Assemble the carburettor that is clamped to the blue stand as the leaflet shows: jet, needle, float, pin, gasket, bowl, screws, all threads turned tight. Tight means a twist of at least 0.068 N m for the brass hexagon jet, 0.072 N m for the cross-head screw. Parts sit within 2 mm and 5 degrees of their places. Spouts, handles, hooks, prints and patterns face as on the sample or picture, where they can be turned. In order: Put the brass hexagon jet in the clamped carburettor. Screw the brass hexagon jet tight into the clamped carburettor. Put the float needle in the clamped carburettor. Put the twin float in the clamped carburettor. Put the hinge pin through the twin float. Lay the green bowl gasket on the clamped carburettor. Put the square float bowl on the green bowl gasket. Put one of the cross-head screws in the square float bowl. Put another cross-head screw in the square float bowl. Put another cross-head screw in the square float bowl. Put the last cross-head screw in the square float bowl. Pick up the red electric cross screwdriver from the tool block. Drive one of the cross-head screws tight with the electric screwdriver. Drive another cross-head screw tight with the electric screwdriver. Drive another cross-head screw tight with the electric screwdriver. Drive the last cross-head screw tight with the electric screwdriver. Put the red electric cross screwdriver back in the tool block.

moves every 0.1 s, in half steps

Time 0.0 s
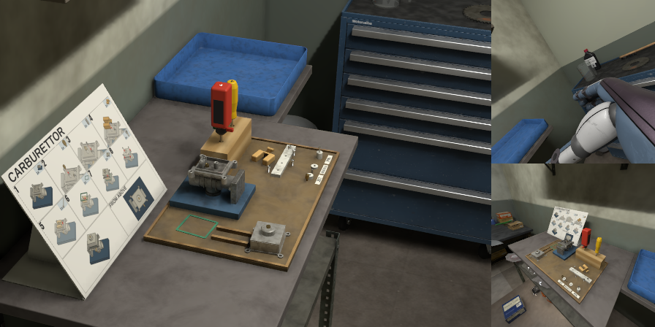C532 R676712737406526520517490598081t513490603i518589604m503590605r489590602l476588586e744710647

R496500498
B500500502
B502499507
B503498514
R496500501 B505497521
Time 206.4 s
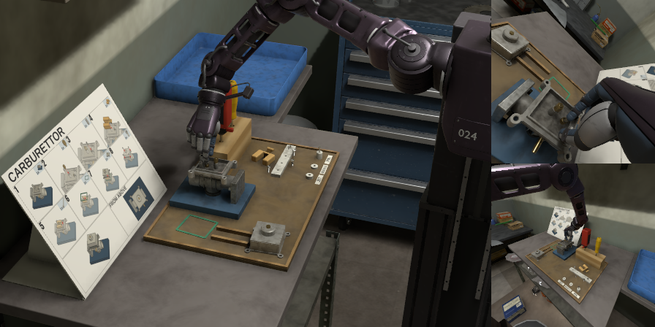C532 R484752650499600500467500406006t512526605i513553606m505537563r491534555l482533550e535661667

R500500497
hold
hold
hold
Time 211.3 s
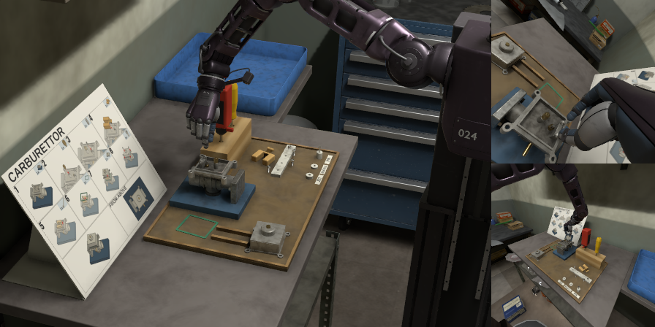C532 R484743650500600501467500406006t512526605i513553606m505537562r491534555l482533550e530649656

Re472500459
Re472502459
Re472506459
Re474508459
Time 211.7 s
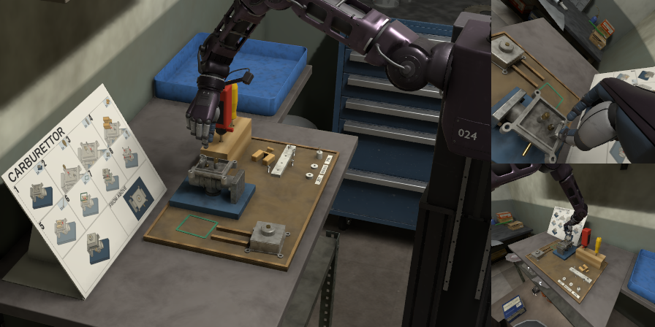C532 R484743650500600501467500406006t512526605i513553606m505537562r491534555l482533550e525649648

Re473512458
Re476512461
R502496499500502500500t500495500i500504500e478512461
R506472501503508500500t500484500i500516500e493486468
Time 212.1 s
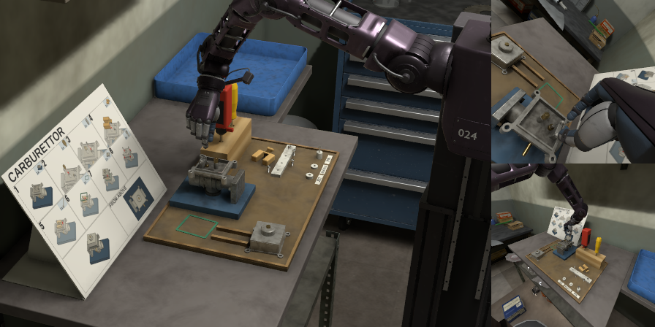C532 R484743650500600501466501406009t512524605i513555606m505537562r491534555l482533550e520650640

R509440506506516501500t500479500i500521500e507454470
R514408509508526501500
R517394512513534500500
R518396514514538502500
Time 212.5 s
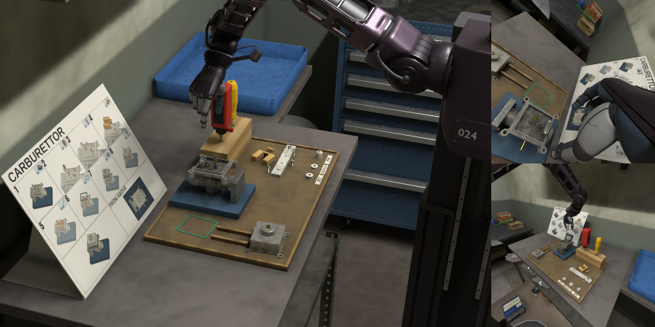C532 R486725653500600508450506414037t512505605i513574606m505537562r491534555l482533550e524637633

R516408515516538501500
R518430517514540499500
R516454515514540499500e518468454
R518476517516540501500e510480460
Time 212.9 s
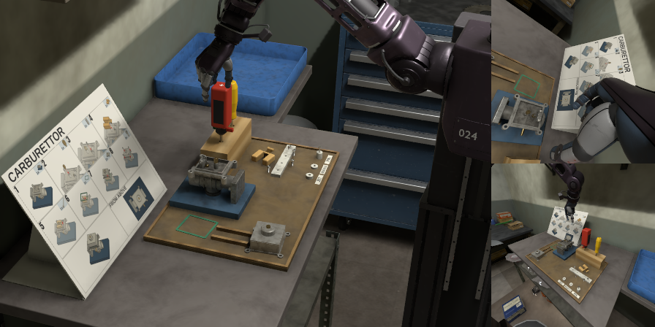C532 R490713656503599517429514431038t512504605i513574606m505537562r491534555l482533550e530626624

R518490517516540501500e505488464
R518496517514540502500e503492470
R518500517514540502500
R518500517514538499500
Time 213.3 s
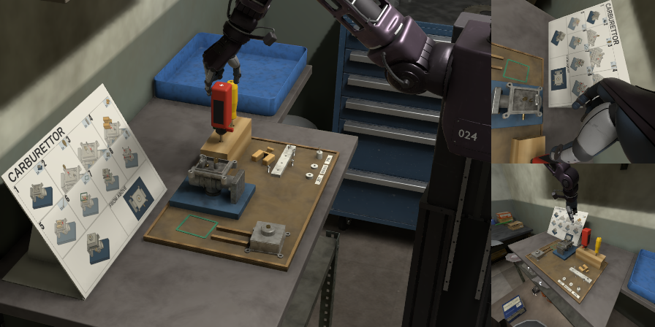C532 R493713660507597525413518454038t512504605i513574606m505537562r491534555l482533550e531623617

R518500517514538499500
R516500515516540501500
R518500517516540501500
R518498517516540501500
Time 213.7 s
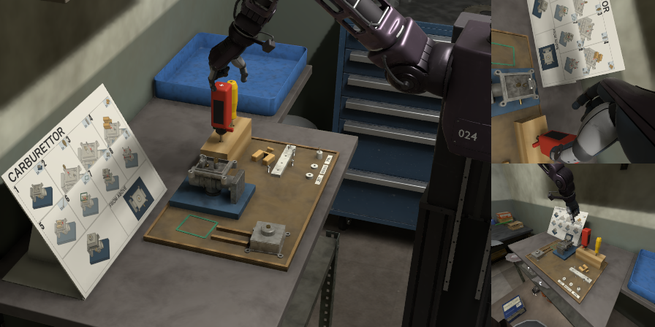C532 R496712664515594531404522480038t512504605i513574606m505537562r491534555l482533550e531623611

R516498518516540501500
R516500515514540502500
R516500518516538501500
R518500517516538501500e486520468
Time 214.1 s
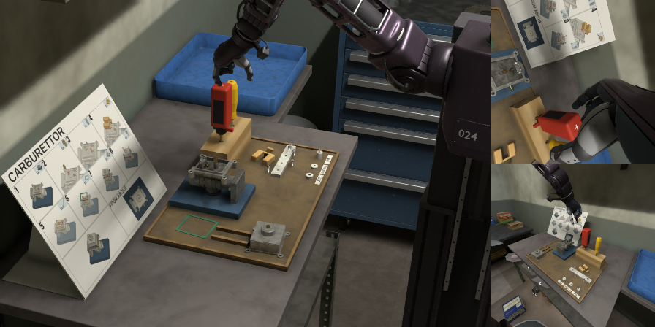C532 R499712668523591536403522508038t512504605i513574606m505537562r491534555l482533550e530624605

R516500518516538501500e484522469
R516500518516540501500e488520474
R516500518514540502500e490518483
R517500520514540502500e491516484
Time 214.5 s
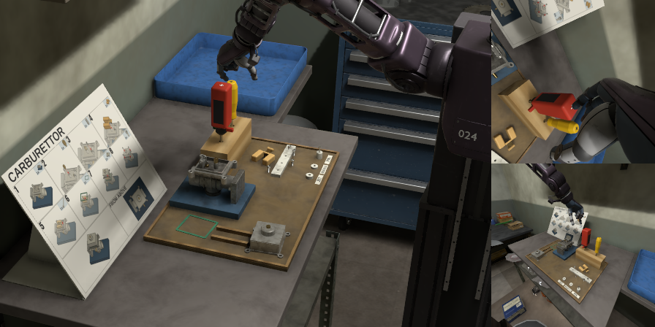C532 R502712672532587537409518536038t512504605i513574606m505537562r491534555l482533550e528628600

R519500518516540501500e484524482
R517500520514540499500e475546466
R516500518516540501500e465568454
R516500518514540502500e462588449
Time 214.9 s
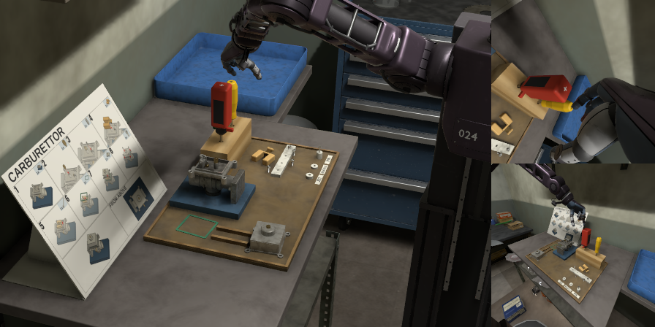C532 R506712676542584536421514560038t512504605i513574606m505537562r491534555l482533550e524635594

R517500520514540502500e462596453
R518500521514540502500e468598464
R518500521516540501500e477574482
R518500521516540501500e486540501
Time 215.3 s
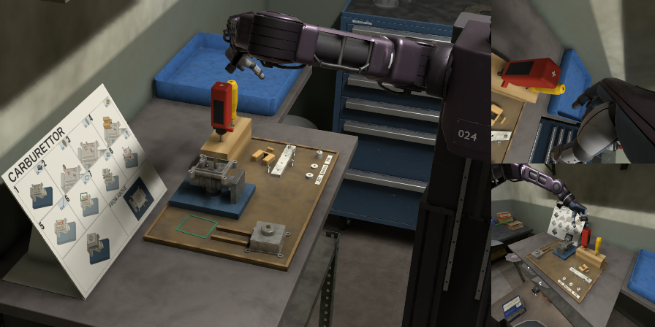C532 R509712680550580532440506580038t512504605i513574606m505537562r491534555l482533550e518652587

R517498520514536502500e491512514
R517498520510520503500e496492518
R519502518507500502500
R520520517504482502500
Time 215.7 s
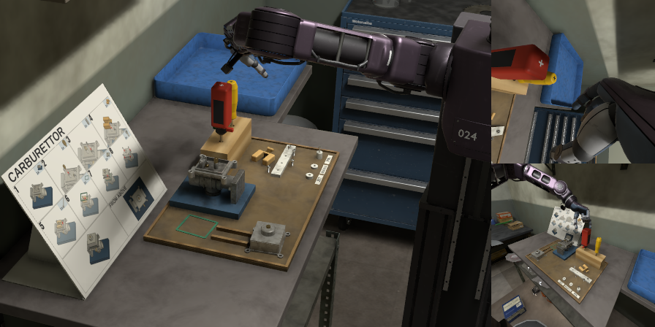C532 R512713684552579531448500585038t512504605i513574606m505537562r491534555l482533550e517652590

R520546513503472500500
R517578512500470500500
R514604512500474500500e495474614
R513622510500478500500e491500634
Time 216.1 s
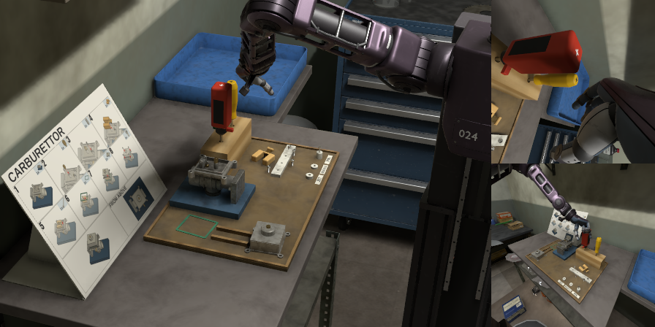C532 R514729686546579541433500574038t512504605i513574606m505537562r491534555l482533550e517643605

R514624509502478499500e489532628
R512624506501476502500e486564611
R512622506500476503500
R511608504500478503500
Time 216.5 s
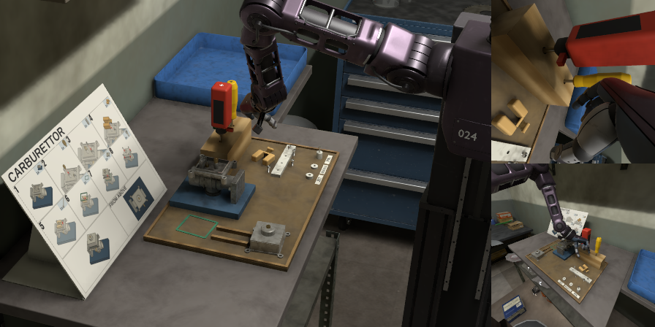C532 R516753688539579547423500564038t512504605i513574606m505537562r491534555l482533550e515653627

R509592506501482502500
R508572504501486502500
R507550502500490500500
R503526500
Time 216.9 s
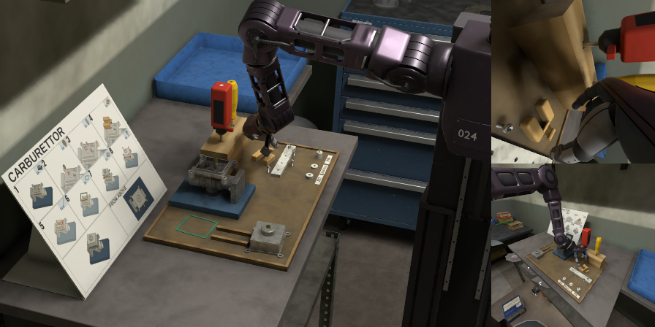C532 R517766689535579550418500557038t512504605i513574606m505537562r491534555l482533550e515666636

hold
hold
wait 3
R503498500
hold
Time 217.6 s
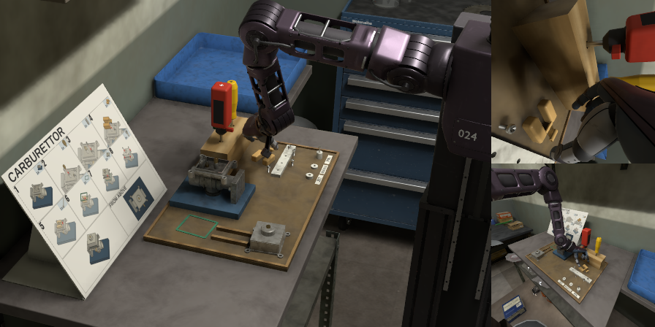C532 R517767690535579551417500556038t512504605i513574606m505537562r491534555l482533550e515668637

hold
hold
R502514499
R502528499
